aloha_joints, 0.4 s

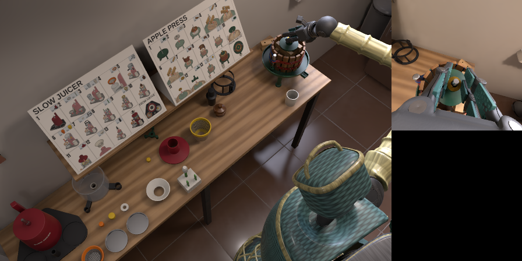R joints 128 75 59 101 -93 -51 18, 822 -533 1028, 69 11 -72, 16 -99 0, 29. Torso joints 527. Base. Camera -47 446 2323, 45 -22 -87, -52 -85 -5
[2.230, 1.312, 1.023, 1.763, -1.619, -0.892, 0.322, 0.26, 0.527, 0.000, 0.000, 0.000]

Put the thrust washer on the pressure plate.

[2.230, 1.313, 1.021, 1.763, -1.617, -0.891, 0.321, 0.39, 0.527, 0.000, 0.000, 0.000]
